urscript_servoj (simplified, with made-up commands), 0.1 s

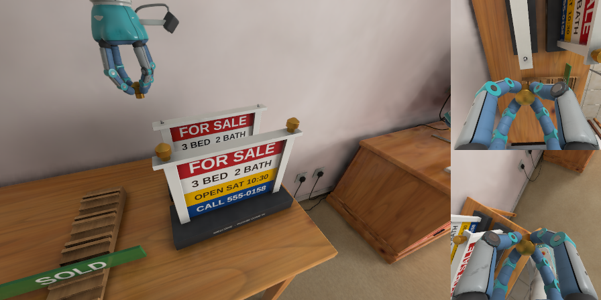R joints 61 51 -54 122 57 -88 -128, 461 -166 335, 43 12 -89, -80 -40 -44, 21, tips 0 -17 123, 17 0 123, 0 18 123, -17 0 123. L joints 58 81 -57 118 91 -88 137, 390 355 330, -1 0 -100, -6 -100 0, 21, tips 0 16 123, 18 0 122, 0 -18 123, -17 0 123. Torso joints 580. Base. Head 26 37. Camera 155 38 428, 72 35 -60, 44 -90 0
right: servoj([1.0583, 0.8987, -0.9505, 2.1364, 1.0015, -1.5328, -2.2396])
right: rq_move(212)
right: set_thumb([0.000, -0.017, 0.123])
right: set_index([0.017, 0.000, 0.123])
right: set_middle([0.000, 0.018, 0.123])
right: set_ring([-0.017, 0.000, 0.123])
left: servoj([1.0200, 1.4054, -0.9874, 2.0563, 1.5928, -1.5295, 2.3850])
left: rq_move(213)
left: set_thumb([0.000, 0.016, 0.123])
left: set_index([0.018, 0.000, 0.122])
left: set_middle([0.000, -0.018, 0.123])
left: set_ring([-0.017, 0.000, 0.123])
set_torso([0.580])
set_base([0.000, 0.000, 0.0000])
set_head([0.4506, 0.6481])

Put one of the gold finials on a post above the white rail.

right: servoj([1.0632, 0.8913, -0.9528, 2.1339, 1.0018, -1.5354, -2.2379])
right: rq_move(242)
right: set_thumb([-0.001, -0.006, 0.117])
right: set_index([0.002, -0.001, 0.116])
right: set_middle([-0.003, 0.001, 0.114])
right: set_ring([-0.002, -0.001, 0.116])
left: servoj([1.0368, 1.3663, -0.9929, 2.0286, 1.5841, -1.5452, 2.3684])
left: rq_move(243)
left: set_thumb([0.000, 0.005, 0.118])
left: set_index([0.003, 0.000, 0.116])
left: set_middle([-0.001, -0.002, 0.116])
left: set_ring([-0.001, 0.000, 0.115])
set_base([0.000, -0.001, 0.0231])
set_head([0.4496, 0.6483])
